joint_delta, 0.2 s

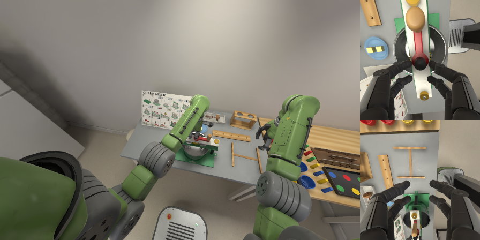R joints 17 -3 92 28 112 158 -86, 513 -329 295, 0 0 -100, -100 0 0, 40, tips 19 -28 147, 18 28 147, -18 28 146, -18 -28 146. L joints -21 7 78 17 46 -128 59, 547 21 211, 0 0 -100, -99 12 0, 33, tips 19 25 146, 18 -24 146, -18 -24 146, -18 24 146. Torso joints 833. Base. Camera 110 16 837, 64 14 -75, 22 -98 0

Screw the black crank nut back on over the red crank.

R500498495506503497503501t500500500i500500500m500500500r500500500 L496475521504500504772499t500500499i500501500m500500500r500499500 T502 B500500500
